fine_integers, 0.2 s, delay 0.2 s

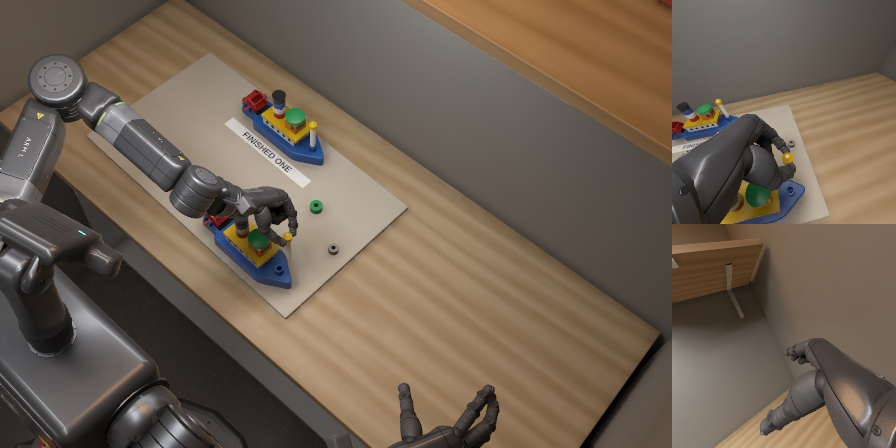R 327 -473 406, 86 38 -33, 49 -80 34, 96, tips 15 -12 123, 21 106 124, 4 106 125, -13 107 122, -28 104 102. L 464 -32 162, 4 -51 -86, -100 -7 0, 6, tips 15 -31 124, 16 -59 125, 7 -44 66, -10 -41 58, -21 -41 53. Base. Camera -60 -574 1405, 41 33 -85, 67 -74 3
32703,-47256,40587,-23459,-9809,-17975,9600,1495,-1202,12307,2112,10564,12424,395,10632,12532,-1255,10668,12163,-2815,10436,10223,46440,-3236,16207,19946,-18601,5446,554,1511,-3099,12389,1642,-5894,12505,653,-4412,6572,-955,-4120,5790,-2137,-4066,5294,0,0,0

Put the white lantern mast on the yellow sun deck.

32781,-47314,40445,-23467,-9798,-17963,9600,1492,-1200,12307,2112,10562,12425,393,10631,12533,-1256,10666,12164,-2816,10434,10224,44302,-2717,15157,19758,-18724,5335,0,1604,-4116,12125,1766,-4947,12161,653,-4412,6272,-1055,-4220,5590,-2123,-4113,5169,1,9,-1
